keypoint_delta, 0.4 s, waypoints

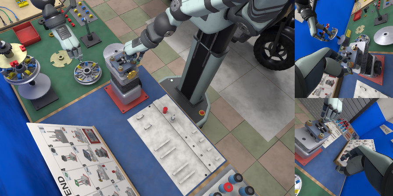R -226 586 492, 1 100 0, 60 0 -80, 10, tips 12 23 104, 13 56 105, 6 36 62, -9 34 55. L -25 612 501, 1 100 0, 100 -1 1, 10, tips 12 -23 104, 12 -55 106, 5 -37 62, -8 -34 55. Base. Camera 880, 3 88 48, 100 -4 0

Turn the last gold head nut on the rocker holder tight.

R499500501502501497497501504t500500500i500500500m500500499r500500500 L498499503492501525506500474t500500500i500500500m500500500r500500499
